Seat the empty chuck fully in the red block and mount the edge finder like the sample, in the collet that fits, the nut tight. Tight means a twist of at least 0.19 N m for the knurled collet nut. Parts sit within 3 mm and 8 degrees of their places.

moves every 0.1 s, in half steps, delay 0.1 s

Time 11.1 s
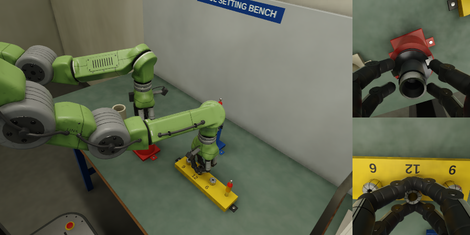C538 R531665385500600500429501570000t519498645i518504647m482506648r482500644e460595351 L475639416499600499535499406046t519532647i518469647m482469647r482531647e399581406

R443424529t499522486i500464474m500463473r500530478 L486444524500490500500t500498500
R436430536i500463473m500461472r500531478 L479446548500478500500i500501500
R433434541t499521487i500465474m500462473r500530479 L471466573500470500500
R431438542t500521486i500462471m500460470r500532476 L464488590500466500500
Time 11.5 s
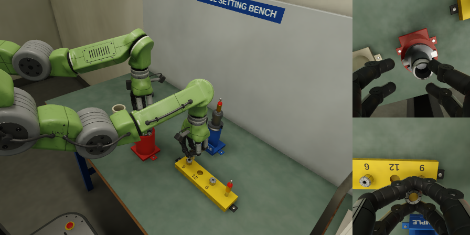C538 R520649391501600500429501570000t519499644i518505647m482507648r482500644e453595351 L473628422500600499543499410043t518529647i518470646m482471647r482529646e397577408

R429440543t500520487i500463473m500462472r500530478 L461504597500464503500
R427442542t500521486i500462471m500461471r500531477 L461510597500464503500
R425444541i500461470m500460470r500532476 L461512597502464501500
R424448542i500460470 L460516596503464500500
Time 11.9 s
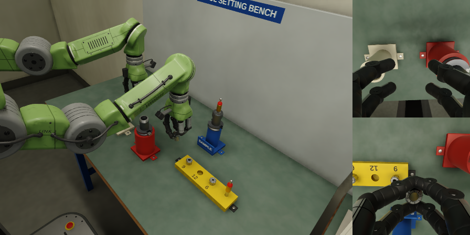C538 R505636400501600500429501570000t519500644i518506648m482507648r482500644e445593353 L465628442499600498565499424042t518529647i518471646m482471647r482529646e393578417

R422450546 L461518595503464500500
R422454546 L462522593500464500500
R420466544 L463524591502464501500
R424478542 L465526585503466500500
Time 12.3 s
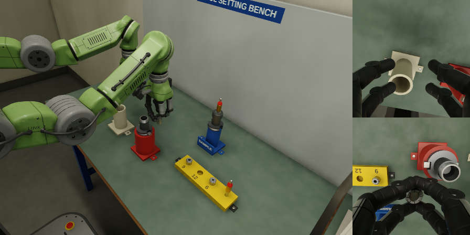C538 R488625409501600500429501570000t519500643i518507648m482506648r482501644e439588355 L456633464500600498584499446042t518529647i518471646m482471647r482529646e391580425

R445498530 L473524564503474500500
R470516515 L484520537503484500500
R487514505r500531477 L491512516503492500500
hold
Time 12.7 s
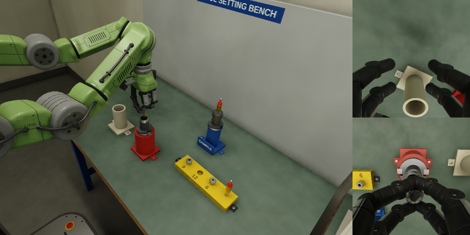C538 R476624416501600499429501570000t519500643i518507648m482508648r482501644e435588356 L450638478500600499593500464042t518529647i518471646m482471647r482529646e389581432

hold
L500498497500500500500
hold
hold
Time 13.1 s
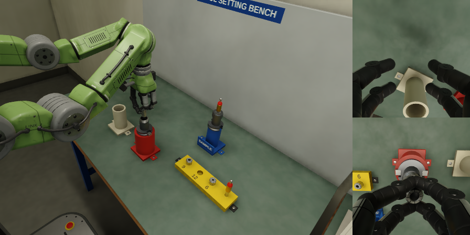C538 R476625416501600500429501570000t519500643i518507648m482507648r482501644e434589356 L450639479500600499594500465042t518529647i518471646m482471647r482529646e389582432

R501508496501500508500
R501518491504500515500
R500520493
R499520494e501508498
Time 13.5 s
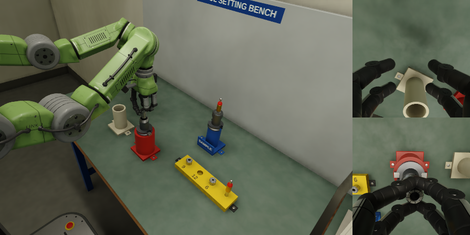C538 R476627415495600501429496570000t519500643i518507648m482508649r482501643e436590356 L450639479500600499594500465042t518529647i518471646m482471647r482529646e389582432

R498518496e500506497
R498516499t499520487i500460471m500459471e500504500
R497510500t499513492i500469479m500468479r500521486
Rt499498500i500490493m500489492r500501498
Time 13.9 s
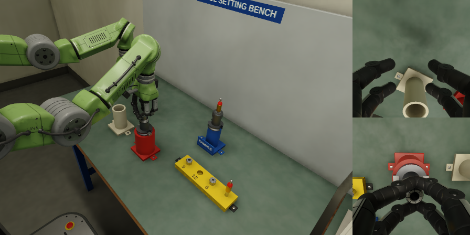C538 R476631415494600501429495570000t519500643i518507648m482508649r482501643e435591355 L450639479500600499594500465042t518529647i518471646m482471647r482529646e389582432

Rt499487503i500505498m500505498r500486503
Rt500485504i500509499m500509499r500485503
R498502499t500488503m500510501
Rm500509502r500491502
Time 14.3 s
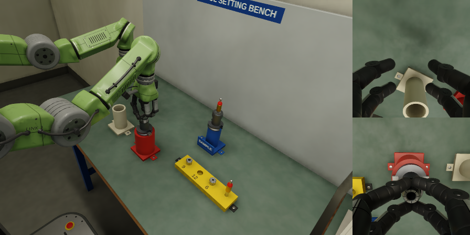C538 R476632415494600501429495570004t518490646i518510646m482508645r482492645e435591355 L451639479500600499594500465042t518529647i518471646m482471647r482529646e389582432

Rr500497500
Rm500501500r500499500
Rm500499500
L498498499
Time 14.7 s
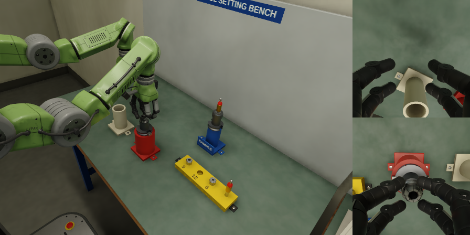C538 R476632415494600501429495570014t519485647i518515646m482516647r482485646e435592355 L450639479500600499594500465042t518529647i518471646m482471647r482529646e389582432

hold
hold
R503478495t500494500i500506500m500506500r500494500
R510458490t500493500i500507500m500507500r500493500
R537464472
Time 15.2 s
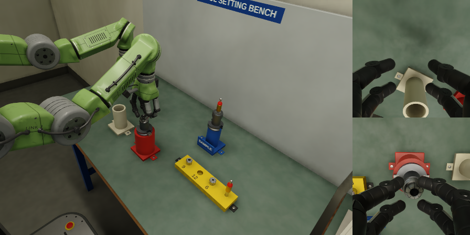C538 R477629415494600501429495570019t519482647i518517646m482517647r482482646e436590355 L450639479500600499594500465042t518529647i518471646m482471647r482529646e389582432

R566482454t500497500
R583496443500500497500
R587506441i500501500m500501500
R586512443
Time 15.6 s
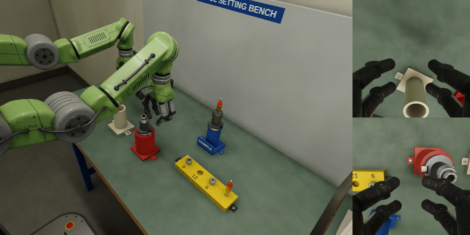C538 R492626405495600501429495570028t519478647i518522647m482522647r482478646e440586354 L450639479500600499594500465042t518529647i518471646m482471647r482529646e389582432

R583516443500500497500
R582518442498500496500
R582520442
R583520443499500494500
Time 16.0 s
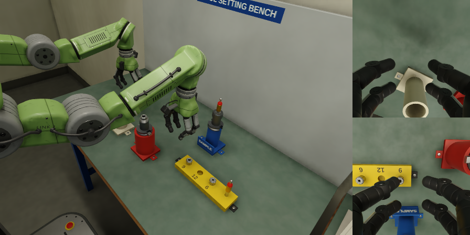C538 R511630393495600501429496570029t519478647i518523647m482523647r482478646e450586352 L450639479500600499594500465042t518529647i518471646m482471647r482529646e389582432

R583522443
R582524445
R582526445501500496500
R581526447
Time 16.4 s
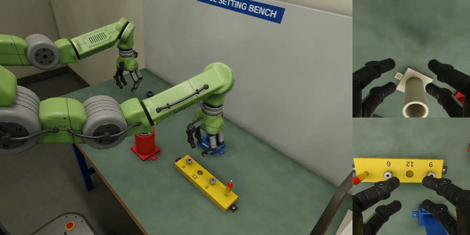C538 R530635381496600500429497570029t519478647i518523647m482523647r482478646e461586350 L451639479500600499594500465042t518529647i518471646m482471647r482529646e389582432

R579528446499500494500
R577530446
R570530451
R554526464499502494500
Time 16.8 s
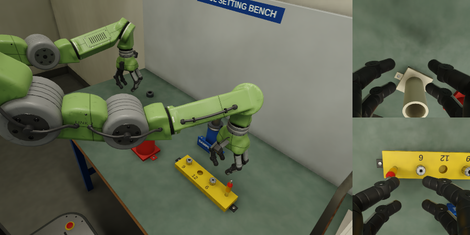C538 R548643369497600500429498570029t519478647i518523647m482523647r482478646e474582347 L451639479500600499594500465042t518529647i518471646m482471647r482529646e389582432

R532522478
R513510492501500496500
R501500498
hold
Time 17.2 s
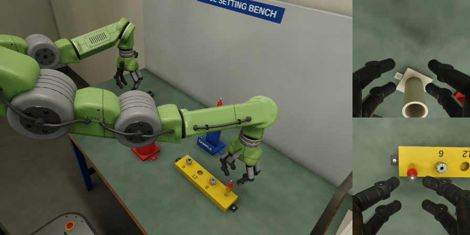C538 R555647365499600500429499570029t519478647i518523647m482523647r482478646e481579346 L451639479499600499594500465042t518529647i518471646m482471647r482529646e389582432

hold
hold
hold
R496498502
hold
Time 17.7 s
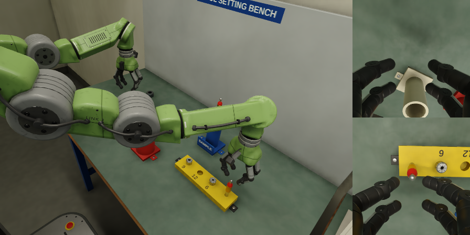C538 R555647365499600500429500570029t519478647i518523647m482523647r482478646e480579346 L451639479499600499594500465042t518529647i518471646m482471647r482529646e389582432

hold
hold
R494512501
R494530501
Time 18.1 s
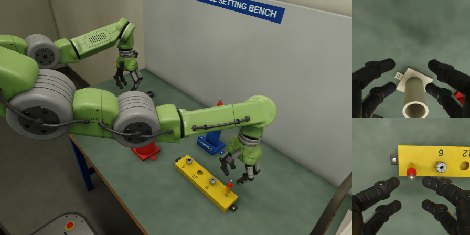C538 R555647365500600500429500570029t519478647i518523647m482523647r482478646e480579346 L451639479499600499594500465042t518529647i518471646m482471647r482529646e389582432

R496538502
R497538500
R496534499
R496528499
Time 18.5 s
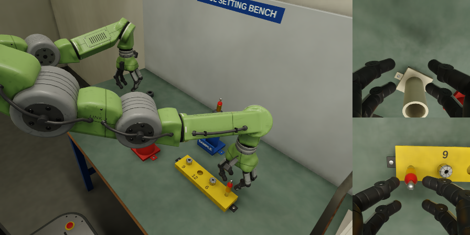C538 R555656365499600500429499570029t519478647i518523647m482523647r482478646e481580346 L451639479499600499594500465042t518529647i518471646m482471647r482529646e389582432

R497512500
hold
hold
Rt500503500i500497500m500497500r500502500
R496498499t500508500i500492500m500491500r500508500
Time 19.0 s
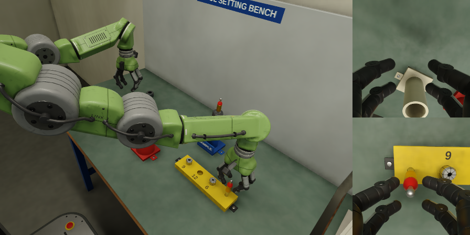C538 R555659365499600500429500570029t519478647i518523647m482523647r482478646e481580346 L451639479499600499594500465042t518529647i518471646m482471647r482529646e389582432

Rt500504500i500497500m500497500r500503500
Rt500508497i500488496m500488496r500512496
R496498499t500502500i500498500m500497500r500502500
Ri500496501m500496501r500503501
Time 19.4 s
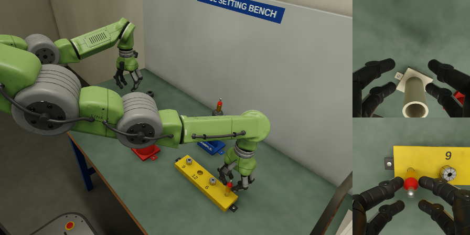C538 R555659365499600500429500570017t519484646i518517646m482516646r482483646e481580346 L451639479499600499594500465042t518529647i518471646m482471647r482529646e389582432

Rt500498501i500502501m500498502r500500502
Rr500503501
Rt500510496i500486494m500487494r500512495
Rt500521491i500472487m500475486r500525487
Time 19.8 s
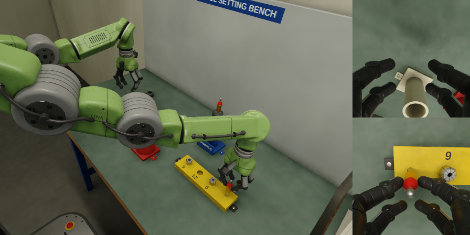C538 R555659365499600500429500570018t519483647i518517647m482512647r482487647e481580346 L451639479499600499594500465042t518529647i518471646m482471647r482529646e389582432

Rt500526487i500465480m500469479r500531480
Rt500523488i500468482m500476484r500524485
Rt500522489i500469483m500477486r500523487
Rt500521490i500470485m500479488r500521488
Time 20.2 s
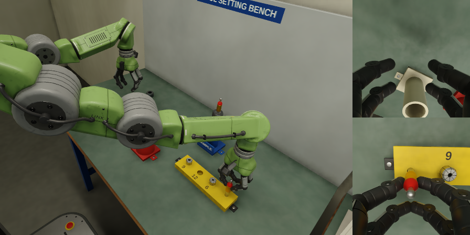C538 R555659365499600500429500570011t519486646i518514646m482504643r482494643e481580346 L451639479499600499594500465042t518529647i518471646m482471647r482529646e389582432

hold
Rt500520490i500471485
Rt500520491m500480489r500520489
Rt500519491i500472485
Ri500472486m500481489r500519490
Ri500473486
Rr500518490
Rt500518492m500482490
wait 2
R494494498i500474487r500517491
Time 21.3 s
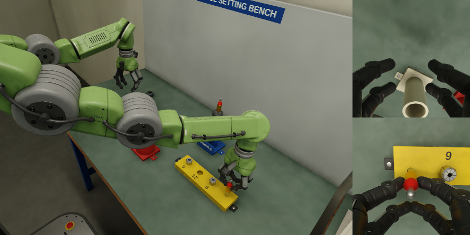C538 R555659365500600500429500570012t519486646i518514646m482504643r482494643e481580346 L451639479499600499594500465042t518529647i518471646m482471647r482529646e389582432

Rm500483491
hold
hold
R497474500t500517492i500475488
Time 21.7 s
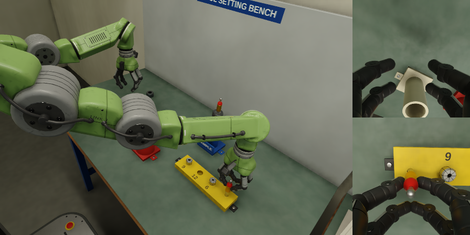C538 R555659365500600500429500570012t519486646i518514646m482504643r482494643e481581346 L451639479499600499594500465042t518529647i518471646m482471647r482529646e389582432

R493452503
R476432513
R457424526
R441426539
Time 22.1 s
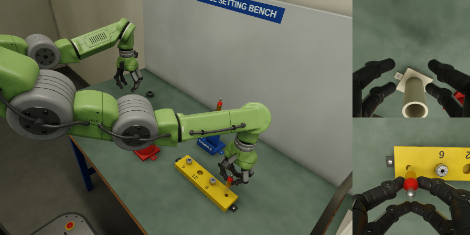C538 R553650366500600500429500570012t519486646i518514646m482504643r482494643e478582346 L451639479499600499594500465042t518529647i518471646m482471647r482529646e389582432

R431434547
R425442552
R425448555499500502500
R422452556
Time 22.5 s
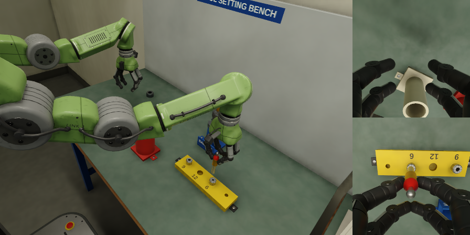C538 R539636376501600500429500570012t519486646i518514646m482504643r482494643e467585349 L450639479499600499594500465042t518529647i518471646m482471647r482529646e389582432

R422454556
R421456554
R420456556
R418458558
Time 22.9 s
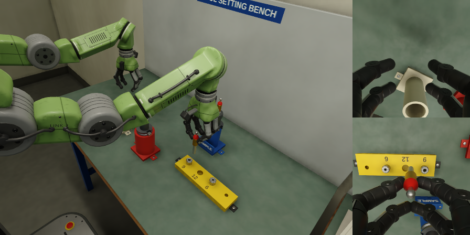C538 R522626388501600500429501571012t519486646i518514646m482504643r482494643e456585352 L451639479499600499594500465042t518529647i518471646m482471647r482529646e389582432

R418462558
R418464558
R418466558
R417468559
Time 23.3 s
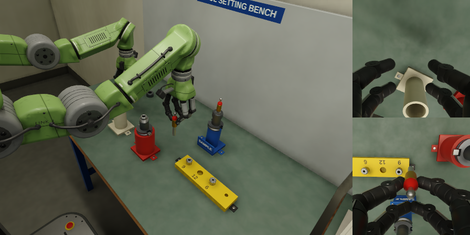C538 R505617400501600500429501570012t519486646i518514646m482504643r482494643e448582355 L450639479499600499594500465042t518529647i518471646m482471647r482529646e389582432

R416472558
R417480557
R422488553
R443502540
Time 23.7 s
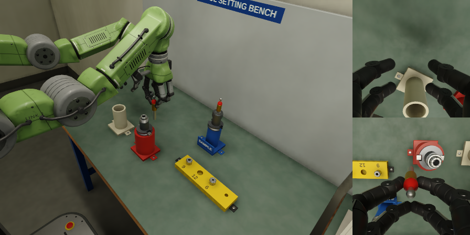C538 R487611413501600500429501570012t519486646i518514646m482504643r482494643e440577358 L450639479499600499594500465042t518529647i518471646m482471647r482529646e389582432

R464514524
R484510509
hold
R500500497
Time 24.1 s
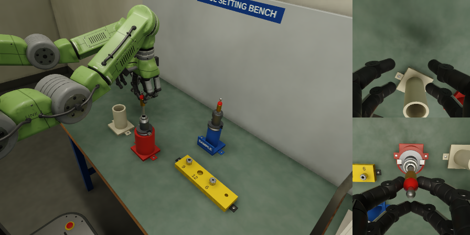C538 R478613419501600500429501571012t519486646i518514646m482504643r482494643e437578360 L450639479500600499594500465042t518529647i518471646m482471647r482529646e389582432

hold
hold
R498502499502500501500
R500506497503500500500
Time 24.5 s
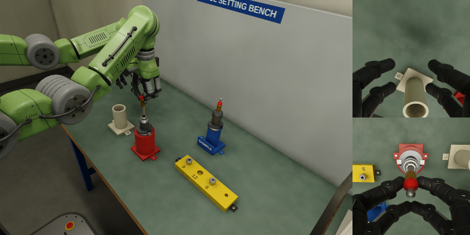C538 R478613419500600500429500570012t519486646i518514646m482504643r482494643e437578360 L450639479500600499594500465042t518529647i518471646m482471647r482529646e389582432

R500508497e501506498
R500508497e501502498
R498508499
R497510498e500502500
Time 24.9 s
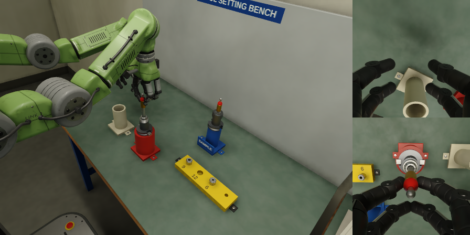C538 R479615419500600501429499570012t519486646i518514646m482504643r482494643e437580359 L450639479500600499594500465042t518529647i518471646m482471647r482529646e389581432

R497508498e498498499 Le503498502
R498508499
R498508499
R498508499
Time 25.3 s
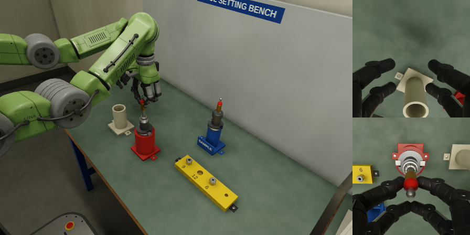C538 R478618419500600501429500570012t519486646i518514646m482504643r482494643e436580359 L450639479500600499594500465042t518529647i518471646m482471647r482529646e389581432

R498508499
R498508499
R498508496
R497508498
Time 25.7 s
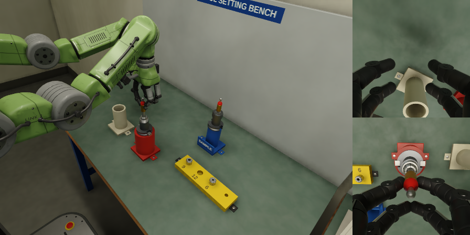C538 R478620419500600501429499570012t519486646i518514646m482504643r482494643e436582358 L450639479500600499594500465042t518529647i518471646m482471647r482529646e389581432

R498508499
R498508499
R498508499
R498506499t500513495i501481492m500487494r500513494
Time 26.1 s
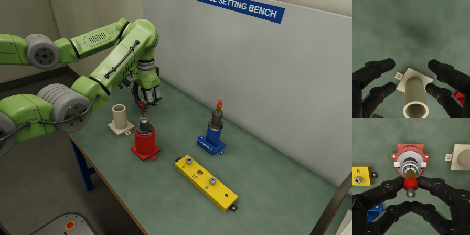C538 R478622419500600501429499570012t519486646i518514646m482504643r482494643e436584358 L450639479500600499594500465042t518529647i518471646m482471647r482529646e389581432

R498504499t500505498i500493497m500496498r500504498
Rt500499500i500501500m500501500r500499500
Rt500499500i500501500m500501500r500499500
Rt500498500i500501500m500502500r500499500
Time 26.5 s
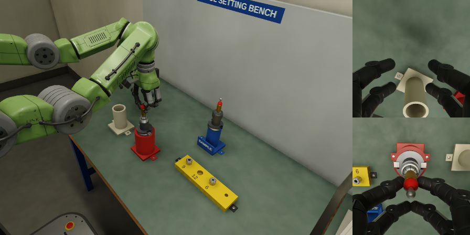C538 R478623419500600501429499570015t519484647i518515646m482506644r482492644e436584358 L450639479500600499594500465042t518529647i518471646m482471647r482529646e389581432

Rt500498500i500502500m500502500r500498500
Rt500495500i500506500m500508501r500493501
Rt500494500i500506500m500512502r500490502
Rt500496500i500504500m500512502r500490502
Rr500492501
